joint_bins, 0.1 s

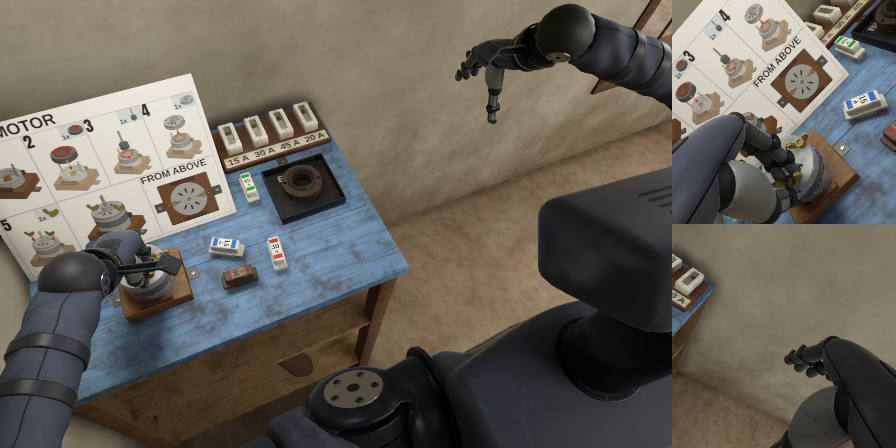R joints 100 48 -77 111 71 -90 61, 542 -179 272, 0 0 -100, 100 0 0, 96, tips 15 -12 123, 21 106 124, 4 106 125, -13 107 122, -28 104 102. L joints 46 107 -51 117 93 -44 10, 424 465 154, 0 0 -100, -99 12 0, 6, tips 15 -35 125, 24 -56 126, 6 -56 125, -10 -41 59, -21 -40 54. Torso joints 648. Base. Camera 16 292 844, 50 -20 -84, -32 -95 3

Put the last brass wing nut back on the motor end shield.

128 128 128 128 128 128 128 255 128 128 128 128 128 128 128 128 128 128 128 128 128 128 128 129 117 133 108 136 118 108 0 128 127 127 128 128 128 128 128 127 128 128 128 128 128 128 128 128 128 128
